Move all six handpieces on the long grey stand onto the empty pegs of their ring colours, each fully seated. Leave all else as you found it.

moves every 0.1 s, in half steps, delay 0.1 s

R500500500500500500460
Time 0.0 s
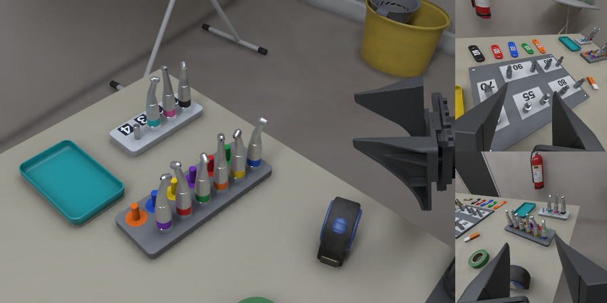C545 R539595359407531519515487598075 L421603245483546587597491524075

R500500500502498499460
R498498501506492493460
R495496503513484489481
R490494506519474482500
R485492509529462476500
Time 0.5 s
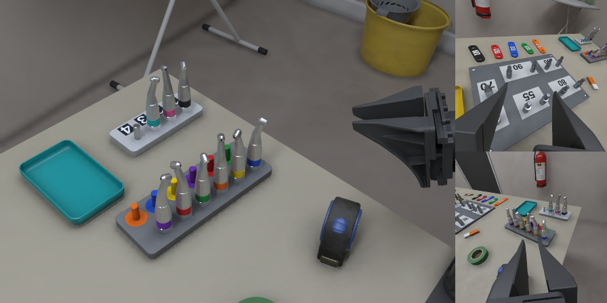C545 R539595359407534515509482598021 L421603245483546587597491524075

R479490509539452469500
R474490512548442465500
R472492511553438464500
R470494513556434467500
R469496515558432467500
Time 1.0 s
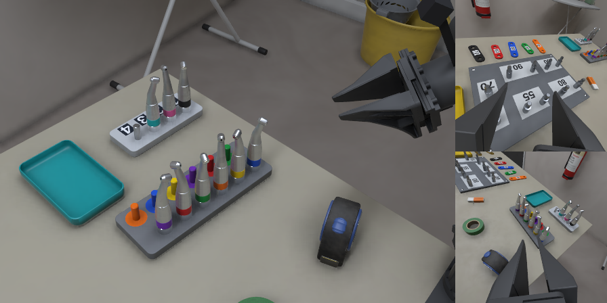C545 R534593362416553494466457584021 L421603245483546587597491524075

R469498515557432469500
R469500517559432472500
R469502517560432474500
R470504519560432476500
R470504521561432479500
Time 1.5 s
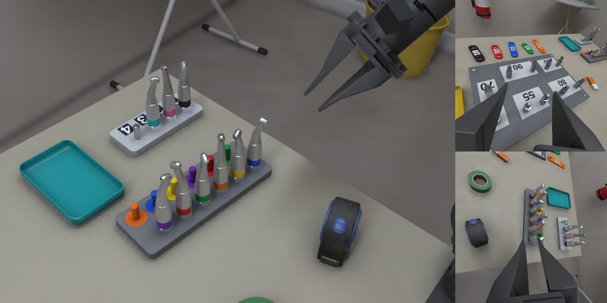C545 R527593365436575484425442532021 L421603245483546587597491524075

R470504521563432481500
R468506521564434484500
R467506523564434484500
R469510523564434485500
R472512522565434488500
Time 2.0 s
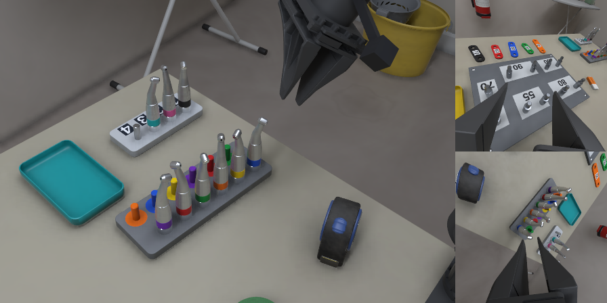C545 R521595369453588495418454466021 L421603245483546587597491524075

R473514518565436490500
R472512520566438494500
R475514516559444495500
R480514513550454497500
R485512511538466497500
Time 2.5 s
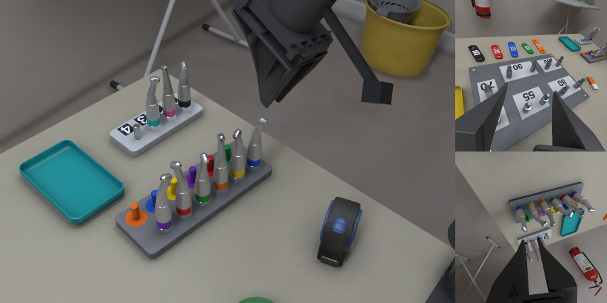C545 R515598373456589516443487419021 L421603245483546587597491524075

R490508508527476501500
R495504505516486500500
hold
hold
hold
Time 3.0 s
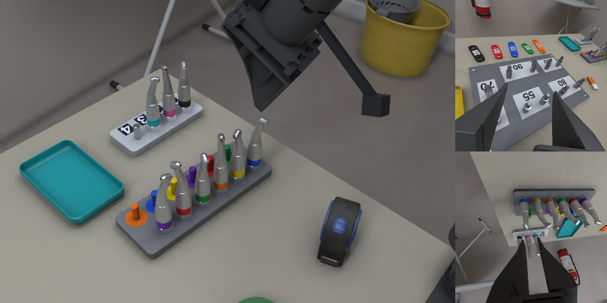C545 R514599374454586523454500411021 L421603245483546587597491524075

R499508502506494500500
R498518506509488498500
R498530506509488498500
R498536506509490498500
R499540504
R499540502503498497500
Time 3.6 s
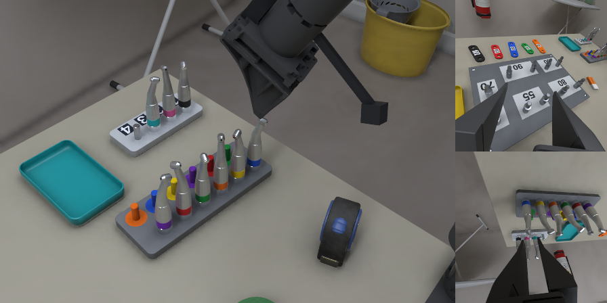C545 R514603375454585524460505409021 L421603245483546587597491524075

R498532499501498498500
R498524499
R500516500
hold
hold
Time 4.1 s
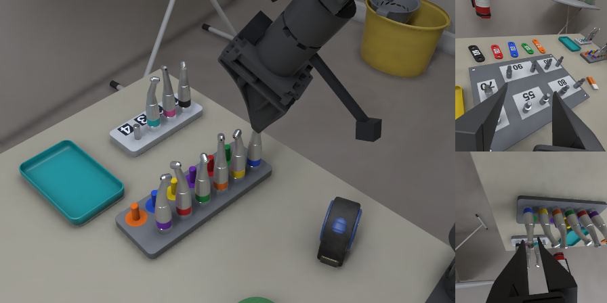C545 R513609376454585525461506408021 L421603245483546587597491524075

R501506498501500498479
hold
hold
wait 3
R500486500500500500500
R500468500
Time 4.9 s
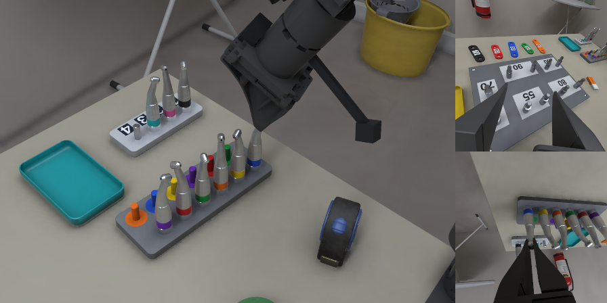C545 R513609375454585525461506408008 L421603245483546587597491524075

R501446498501500502500
R498434499
R486442515499500502500
R469458531
R445476529
